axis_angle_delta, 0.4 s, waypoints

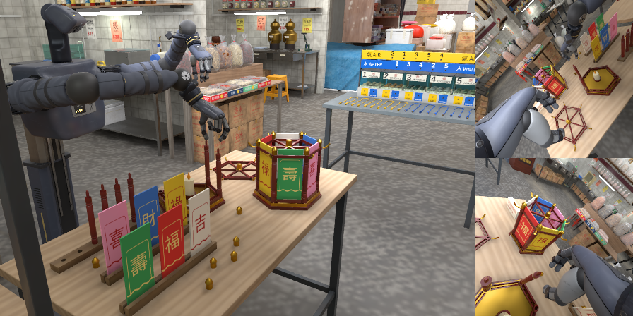R 655 33 262, -2 0 -100, 97 25 -2, 36, tips 15 21 124, 24 72 125, 6 72 125, -10 40 66, -22 40 58. L 449 339 412, 0 0 -100, -87 50 0, 40, tips 15 -19 125, 24 -75 126, 6 -74 125, -10 -40 66, -22 -39 59. Base. Camera 1222 -1136 652, -36 87 -34, 93 38 -1

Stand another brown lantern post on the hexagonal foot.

right position: -7.2 -13.3 0.6; rotation: 0.01 0.03 -1.00 4.5; gripper: 3.6; thumb: 0.0 -0.1 0.0; index: 0.0 0.0 0.0; ring: 0.0 0.0 0.0; little: 0.1 -0.1 0.1
left position: -0.1 -0.1 0.0; rotation: 0.96 -0.26 0.10 0.1; thumb: 0.0 0.0 0.0; index: 0.0 0.0 0.0; middle: 0.0 0.0 0.0; ring: 0.0 0.0 -0.1; little: 0.0 0.0 0.0
base: 0.0 0.0 0.0
